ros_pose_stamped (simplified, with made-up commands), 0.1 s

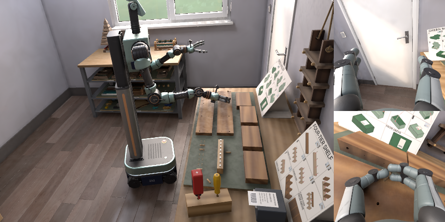R 659 -299 858, 93 -18 -31, -4 -91 40, 0, tips 0 -9 129, 12 5 129, -12 8 130. L 588 269 1088, 100 -3 1, -2 -97 -24, 126, tips 0 75 145, 12 -74 147, -12 -74 147. Base. Camera 182 -1912 1784, 1 86 -51, 99 -7 -10
right_pose: {position: {x: 0.6587, y: -0.2994, z: 0.8575}, orientation: {x: 0.805, y: 0.099, z: 0.556, w: 0.182}}
right_gripper: {position: 0.0000}
right_thumb: {thumb_x: 0.0000, thumb_y: -0.0092, thumb_z: 0.1287}
right_index: {index_x: 0.0115, index_y: 0.0052, index_z: 0.1292}
right_middle: {middle_x: -0.0115, middle_y: 0.0075, middle_z: 0.1301}
left_pose: {position: {x: 0.5879, y: 0.2692, z: 1.0879}, orientation: {x: -0.696, y: 0.094, z: -0.708, w: 0.077}}
left_gripper: {position: 0.1261}
left_thumb: {thumb_x: 0.0000, thumb_y: 0.0751, thumb_z: 0.1454}
left_index: {index_x: 0.0115, index_y: -0.0741, index_z: 0.1465}
left_middle: {middle_x: -0.0115, middle_y: -0.0741, middle_z: 0.1465}
base: {forward: 0.0000, left: 0.0000, turn_left: 0.000}

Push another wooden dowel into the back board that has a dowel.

right_pose: {position: {x: 0.6569, y: -0.2984, z: 0.8571}, orientation: {x: 0.805, y: 0.099, z: 0.556, w: 0.182}}
right_thumb: {thumb_x: 0.0000, thumb_y: -0.0072, thumb_z: 0.1277}
right_index: {index_x: 0.0115, index_y: 0.0054, index_z: 0.1291}
right_middle: {middle_x: -0.0115, middle_y: 0.0050, middle_z: 0.1293}
left_pose: {position: {x: 0.5879, y: 0.2692, z: 1.0879}, orientation: {x: -0.696, y: 0.094, z: -0.707, w: 0.077}}
base: {forward: 0.0002, left: 0.0000, turn_left: 0.000}
